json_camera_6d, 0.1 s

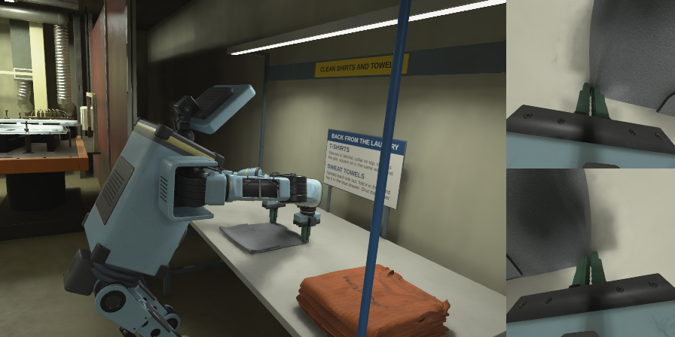R 226 309 1508, -5 98 21, 87 -6 49, 5. L 99 259 1719, -4 98 21, -87 7 -49, 6. Base. Camera 1404, 6 -98 -20
{"right": {"position": [0.226, 0.309, 1.508], "rotation": [-0.492, -0.207, 0.846, 0.869, -0.061, 0.490], "gripper": 0.005}, "left": {"position": [0.099, 0.259, 1.719], "rotation": [0.496, 0.199, -0.845, -0.868, 0.068, -0.493], "gripper": 0.006}, "base": [0.000, 0.000, 0.000]}

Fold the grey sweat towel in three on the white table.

{"right": {"position": [0.224, 0.313, 1.506], "rotation": [-0.492, -0.204, 0.846, 0.869, -0.057, 0.492], "gripper": 0.006}, "left": {"position": [0.095, 0.263, 1.719], "rotation": [0.496, 0.201, -0.844, -0.867, 0.064, -0.494], "gripper": 0.007}, "base": [0.000, 0.000, 0.000]}
